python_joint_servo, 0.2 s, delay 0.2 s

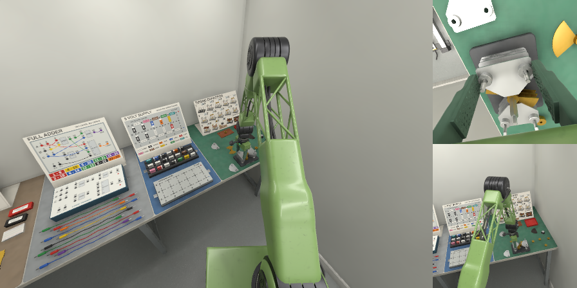R joints 0 53 112 -5 14 -113, 803 0 76, 1 -2 -100, 89 46 -1, 68. Torso joints 816. Base. Head -1 44. Camera 22 193 919, 72 -1 -69, -2 -100 0
arm.servo_j([-0.006, 0.928, 1.958, -0.083, 0.252, -1.965])
arm.gripper.move(0.068)
torso.move(0.816)
base.move(0.000, 0.000, 0.000)
head.move(-0.020, 0.760)

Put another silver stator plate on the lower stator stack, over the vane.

arm.servo_j([-0.006, 0.940, 1.956, -0.087, 0.241, -1.961])
arm.gripper.move(0.060)
head.move(-0.023, 0.760)
